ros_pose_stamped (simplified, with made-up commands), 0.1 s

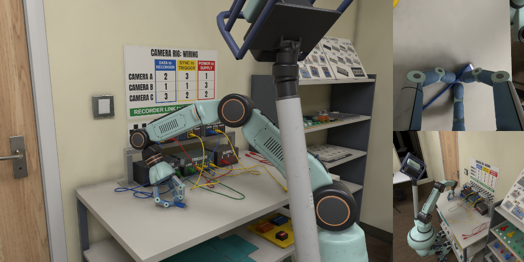R 377 246 857, -52 -19 -83, -69 67 27, 13, tips 0 -15 133, 13 7 133, -13 8 133. Base. Camera -403 773 1296, 77 -61 -20, -62 -79 0
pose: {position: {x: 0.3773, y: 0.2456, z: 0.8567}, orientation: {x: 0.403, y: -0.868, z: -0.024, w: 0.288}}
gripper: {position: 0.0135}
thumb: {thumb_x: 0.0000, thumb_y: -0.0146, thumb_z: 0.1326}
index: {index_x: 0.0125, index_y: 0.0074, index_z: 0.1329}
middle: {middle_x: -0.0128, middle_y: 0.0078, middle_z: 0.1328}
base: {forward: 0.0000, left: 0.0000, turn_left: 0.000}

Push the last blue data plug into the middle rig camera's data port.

pose: {position: {x: 0.3772, y: 0.2455, z: 0.8552}, orientation: {x: 0.403, y: -0.868, z: -0.024, w: 0.290}}
gripper: {position: 0.0029}
thumb: {thumb_x: 0.0000, thumb_y: -0.0095, thumb_z: 0.1324}
index: {index_x: 0.0065, index_y: 0.0040, index_z: 0.1329}
middle: {middle_x: -0.0079, middle_y: 0.0044, middle_z: 0.1327}
